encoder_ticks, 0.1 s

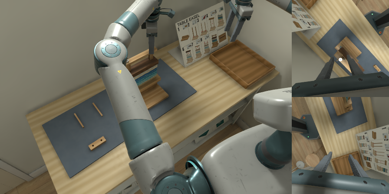R joints 104 50 -86 89 -81 105 145, 633 -365 390, -1 0 -100, 97 -25 -1, 69. L joints 104 7 -97 58 -76 91 120, 736 9 348, 2 -2 -100, -93 36 -2, 54. Torso joints 772. Base. Camera 11 326 1061, 53 -21 -82, -37 -93 -1
3233,2621,1065,3062,1127,3238,3697,69,3227,2123,947,2708,1182,3087,3411,54,772,0,0,2048

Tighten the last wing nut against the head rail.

3233,2621,1065,3062,1127,3238,3697,69,3238,2125,925,2713,1201,3071,3797,54,772,0,0,2048
